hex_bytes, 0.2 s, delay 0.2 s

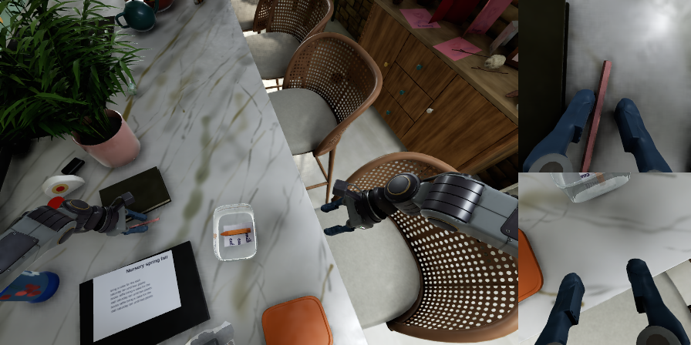R 167 515 167, -58 82 0, 0 0 100, 40. L -353 659 201, 47 87 16, 32 0 -95, 19. Base. Camera 680, 0 87 50, 100 0 0

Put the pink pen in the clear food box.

80080080080080080071C7FA7FE7FC800800800FF1800800800
